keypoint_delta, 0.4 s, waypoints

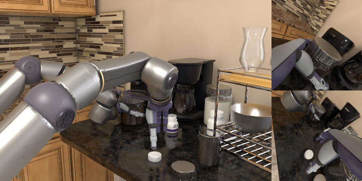R 58 331 773, 1 100 1, 10 -1 100, 106, tips 17 -11 136, 28 114 137, 6 115 138, -18 115 134. L -9 357 1129, 81 34 47, 50 1 -87, 106, tips 16 25 129, 31 -134 124, 6 -127 131, -19 -127 127. Camera 413, 0 23 97, 100 0 0

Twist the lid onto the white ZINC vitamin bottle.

R500500500t500500500i500499500m500500500r500500500 L497499498t500499500i499508506m500500500r500500500
